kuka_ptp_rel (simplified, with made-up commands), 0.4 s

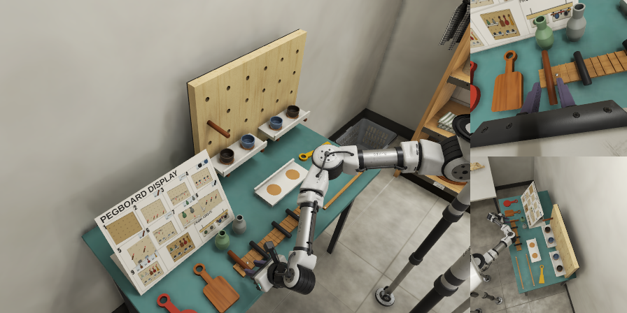R joints -13 79 -107 88 41 -99 -55, 672 407 799, 68 -21 -71, -29 -96 0, 32. Torso joints 666. Base. Camera 481 894 1801, 34 -63 -70, -88 -48 1

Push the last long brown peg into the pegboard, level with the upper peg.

PTP_REL {A1 -0.60, A2 -2.42, A3 -1.44, A4 -2.40, A5 -1.97, A6 2.22, A7 0.53}
